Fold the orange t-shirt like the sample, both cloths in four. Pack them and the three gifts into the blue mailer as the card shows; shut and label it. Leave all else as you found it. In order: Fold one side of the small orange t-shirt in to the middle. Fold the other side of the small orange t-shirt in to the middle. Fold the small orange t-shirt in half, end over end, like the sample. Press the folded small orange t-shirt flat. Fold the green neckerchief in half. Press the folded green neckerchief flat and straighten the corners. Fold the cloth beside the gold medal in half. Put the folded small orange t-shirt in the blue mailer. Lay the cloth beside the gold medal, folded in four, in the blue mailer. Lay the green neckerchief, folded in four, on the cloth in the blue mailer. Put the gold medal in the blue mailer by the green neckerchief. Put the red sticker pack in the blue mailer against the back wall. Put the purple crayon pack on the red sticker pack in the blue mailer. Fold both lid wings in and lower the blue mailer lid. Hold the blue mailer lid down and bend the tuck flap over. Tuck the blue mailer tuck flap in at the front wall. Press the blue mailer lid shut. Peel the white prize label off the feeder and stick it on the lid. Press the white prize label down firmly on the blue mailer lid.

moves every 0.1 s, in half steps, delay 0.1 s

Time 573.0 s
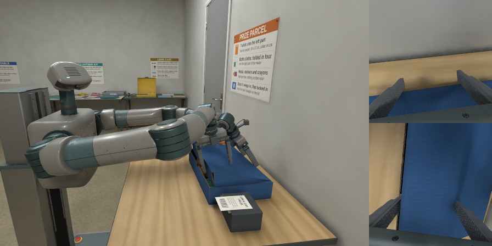C515 R537614462524597505595475518110e489550380 L587622501557582511519500402125e476568538

R484506497498500507488
R486508496
R487510498497500509500
R489510497
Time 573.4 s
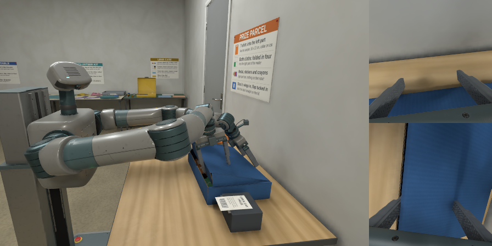C515 R536614462525597505595474518108e488550379 L587622501557582511519500402125e476568538

hold
R491510499497500511504
hold
R491508499
hold
R491508497497500511507
R489508497
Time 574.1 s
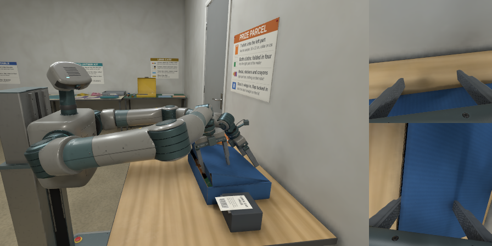C515 R535614462525597505595475518108e488550379 L587622501557582511519500402125e476568538

R487508498497500511510
R487508498497500511500
R489504497
R487504498499500509500
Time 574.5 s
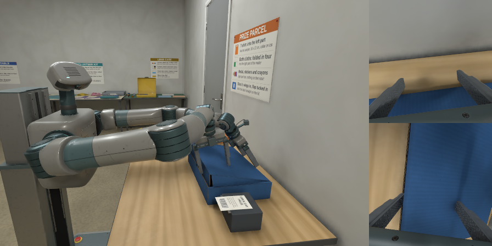C515 R534615461521598504596479518121e489550379 L587622501557582511519500402125e476568538

R485502498499500509500
R487502498499500509500
R487502498498500507507
R491502499498500507500
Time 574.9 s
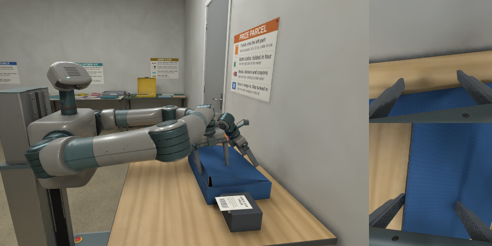C515 R532615461518598504597482519123e489551380 L587622501557582511519500402125e476568538

hold
hold
hold
hold
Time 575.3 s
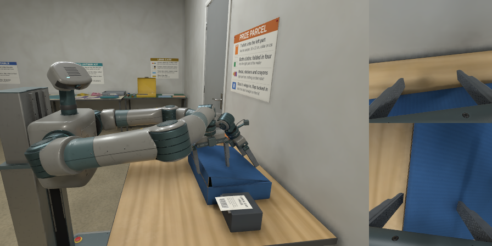C515 R532615461516599503597483519128e489551380 L587622501557582511519500402125e476568538

hold
R496502499
R494506500
R494510500
R494516500
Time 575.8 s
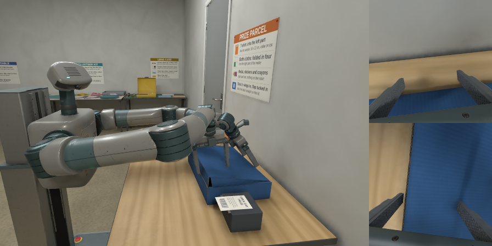C515 R532616461516599503597483519128e489551380 L587622501557582511519500402125e476568538

R493518498
R491520499
R494518500
R494516500
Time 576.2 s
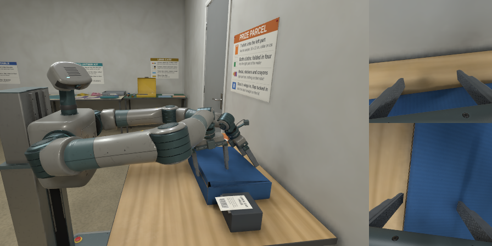C515 R531619461516599503597483519128e489553379 L587622501557582511519500402125e476568538

R496516499
R496514499
R496512499
hold
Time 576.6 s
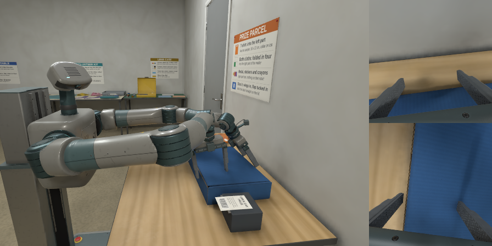C515 R531621461516599503597483519128e489554379 L587622501557582511519500402125e476568538

hold
hold
R496502501
R496504501
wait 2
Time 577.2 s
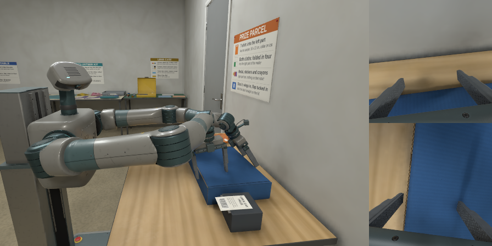C515 R531622461517599503597483519128e489554379 L587622501557582511519500402125e476568538

R496482501e500490506 L504472505499500504500
R496462499e498480507 L509446510498500507484
R496440499e494466506 L509424514
R493430498 L498420521499500504477
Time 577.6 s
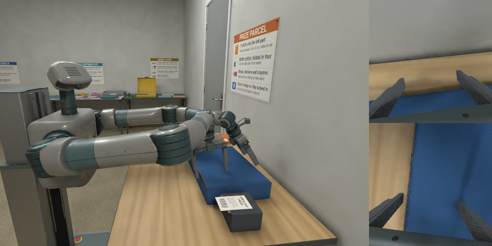C515 R530618461516599503597484519128e489551379 L589615502554583510519500402109e476564534

R492424496499500498500 L488420535
R493424490501500497481 L480422550500500500478
R492422482501500496500 L469426568
R492424473501500496463 L461430583500500500481
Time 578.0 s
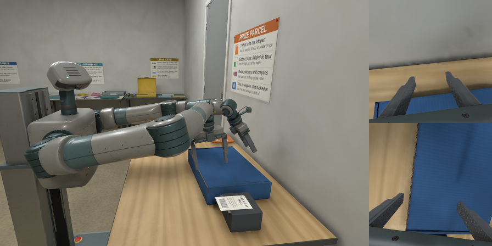C515 R530605459517598504597483519109e487544378 L587602510554584510519500402065e474557540

R492426467501500496500 L450440595
R492432463501500496465 L442448602500500500485
R491438459 L436462604e455480612
R490446461499500496500 L438472597e454484602
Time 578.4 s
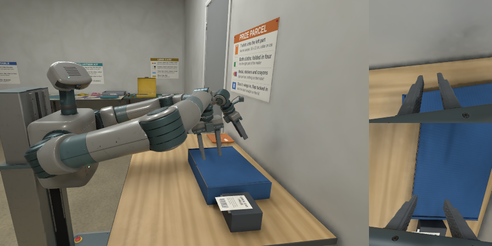C515 R529595454519598504596480519044e483539372 L579594524554584511519500402031e467553559

R492464473 L454482569
R495482485499500498500
R499494496
hold
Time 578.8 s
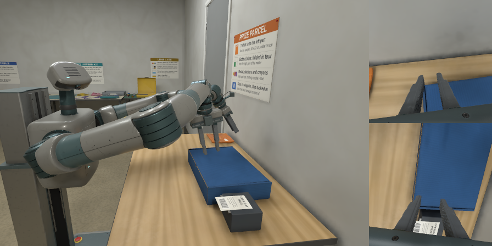C515 R528589450521598504596479519044e482537369 L572591535554584510519500402031e463551568

hold
hold
hold
hold
hold
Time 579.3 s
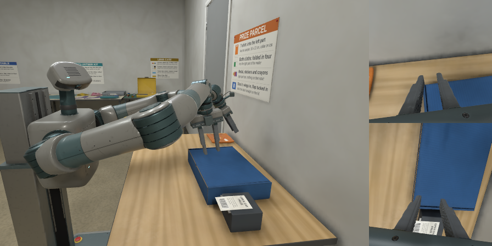C515 R528589450521598504596479519044e482537370 L572591535554584510519500402031e463551568

hold
B496500500
B484500500
R494496500 L494496500 B468500500
B454500500
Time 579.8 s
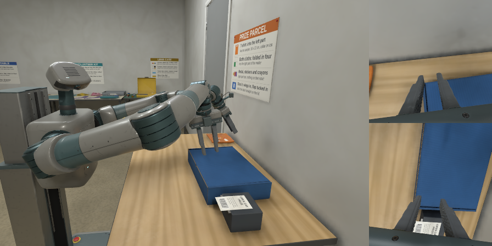C515 R523590449520598504596480519044e475537369 L567593534553584510519500402031e456551567

B447500500
B448500500
B457500501
B473500501
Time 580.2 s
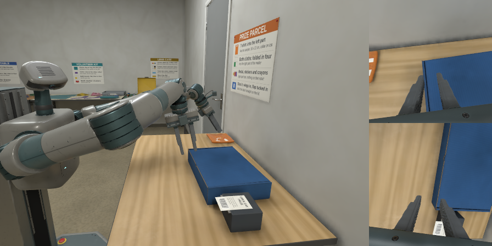C515 R499588446521598504596478519044e454537366 L544590531554584511519500402031e435551565

B490500500
hold
hold
hold
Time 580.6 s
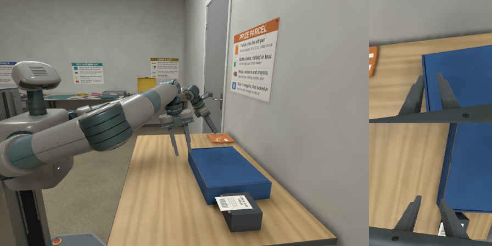C515 R499590446520598504596479519044e452538366 L544593531553584510519500402031e433551564

hold
hold
hold
hold
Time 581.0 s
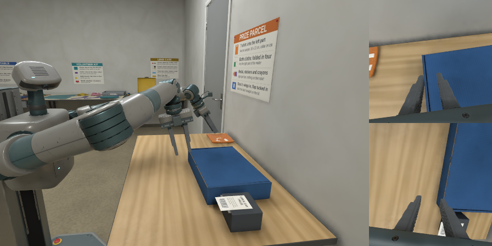C515 R498589446521598504596479519044e452537365 L542591531554584511519500402031e433551564

hold
hold
hold
hold
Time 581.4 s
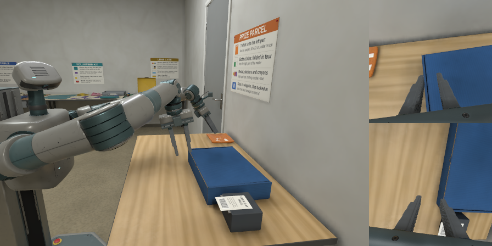C515 R498589446521598504596479519044e452537366 L542591531554584511519500402031e433551564

R497500503503500501500
R493504511507500502500
R487506519512498505500e503510497
R483508526516498505500e503510495
R477510534519498509500e501510491
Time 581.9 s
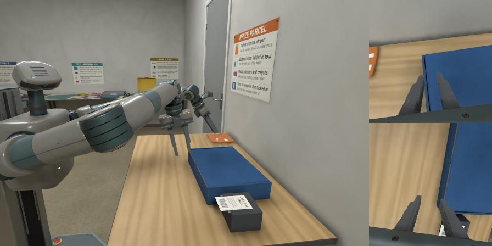C515 R497590448519598508596480518044e452538365 L542591531554584511519500402031e433551564

R472510544526498511500e500514487
R466510552531498513500e502518485
R464508559536500514500e500522481
R458502566541500517500e502526479
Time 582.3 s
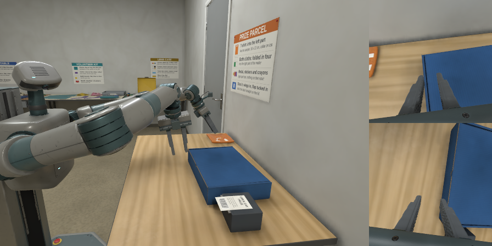C515 R492592457512596526597484516044e452540362 L542591531554584511519500402031e433551564

R453496571544502520500e498524473
R451488572549504522500e497526470
R450478574552508526500e497528470
R452466574557510528500e496532466
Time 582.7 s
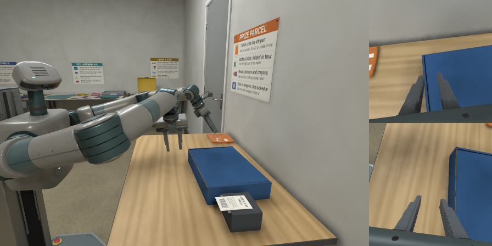C515 R484591469501586550599492511044e451543357 L542591531554584510519500402031e433551564

R456452573560514532500e496536466
R461442569561518533500e495538464
R471430561563522535500e492536463
R481420552564526537500e492540463
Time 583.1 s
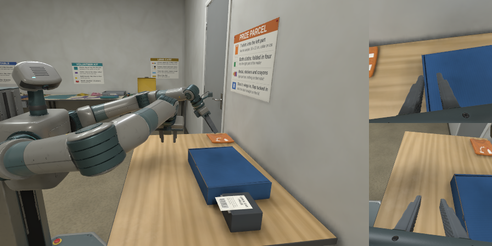C515 R478584480494567574600507503044e450548351 L542591531554584511519500402031e433551564

R495414539563530541500e489540459
R512410526564534543500e490544461
R528410510562538545500e488544462
R546414494560542546500e485542459
